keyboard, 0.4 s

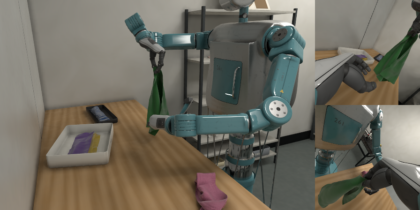R -6 154 1043, -1 100 -1, 79 0 -62, 0, tips 13 42 124, 22 48 125, 4 49 125. L 18 338 893, 20 41 89, 98 0 -22, 35, tips 15 -22 124, 21 -72 125, 4 -72 125. Base. Camera 532, -1 29 96, 100 2 0

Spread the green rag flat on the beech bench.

R> a2 s1 i1 q7 l1 L> a1 f4 w3
